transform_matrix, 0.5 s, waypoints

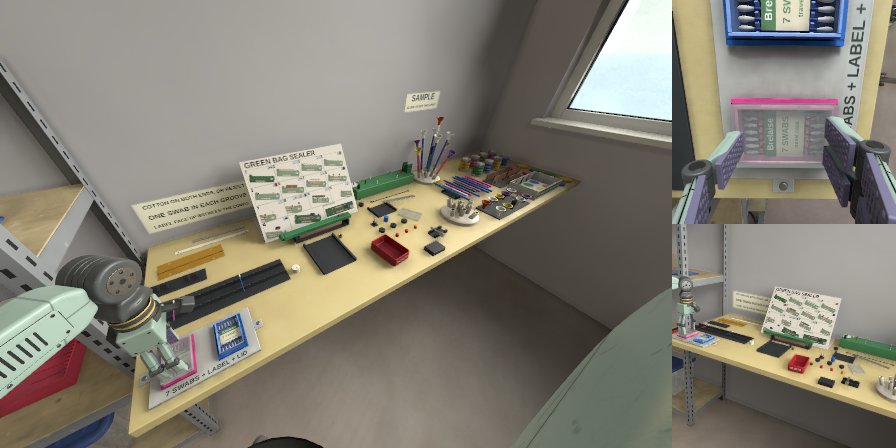R 604 147 44, 0 0 -100, -100 -1 0, 68. Base. Camera 231 -44 558, 69 -41 -59, -51 -86 0
matrix: 0.012 -1.000 0.003 0.604 -1.000 -0.012 0.002 0.147 -0.002 -0.003 -1.000 0.044; gripper: 0.068
base: 0.000 0.000 0.000

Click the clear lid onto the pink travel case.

matrix: 0.013 -1.000 0.003 0.605 -1.000 -0.013 0.002 0.147 -0.002 -0.003 -1.000 0.029
